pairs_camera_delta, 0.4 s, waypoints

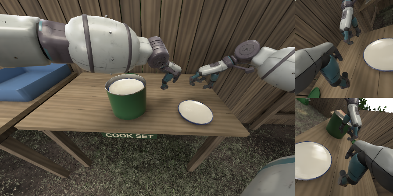R 316 -71 608, -12 68 72, -97 -22 5, 31, tips 24 23 136, 24 94 138, 9 54 93. L 132 -77 575, 1 63 78, -72 54 -43, 31, tips 24 -23 136, 24 -94 137, 9 -54 93. Base. Head -28 39. Camera 438, 0 -77 -63

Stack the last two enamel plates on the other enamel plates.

R: position x=+16 y=+68 z=+2 rotation rx=-5.6 ry=-5.3 rz=-6.7 grip=-1 thumb thumb_x=+0 thumb_y=+0 thumb_z=+0 index index_x=+0 index_y=+0 index_z=+0 middle middle_x=+0 middle_y=+0 middle_z=+0 | L: position x=+30 y=+91 z=-16 rotation rx=-5.4 ry=-6.0 rz=-7.4 grip=-1 thumb thumb_x=+0 thumb_y=+0 thumb_z=+0 middle middle_x=+0 middle_y=+0 middle_z=+0 | base forward=+0 left=+0 turn_left=+0.0 | head pan=+0.1 tilt=+0.0
